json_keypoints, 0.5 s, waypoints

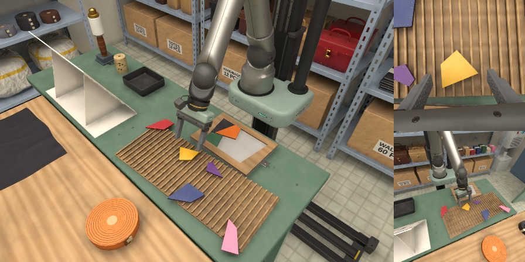R 542 81 823, 41 5 -91, 11 -99 0, 81. Base. Camera 959 547 1481, -50 -51 -70, -70 71 -2
{"arm": {"points": [493.0, 75.0, 932.7, 535.9, 130.8, 823.2, 547.4, 30.7, 823.1]}, "base": [0.0, 0.0, 0.000]}

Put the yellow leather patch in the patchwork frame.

{"arm": {"points": [502.8, 76.0, 900.7, 545.5, 131.9, 791.3, 557.7, 31.9, 791.2]}, "base": [0.0, 0.7, 0.000]}
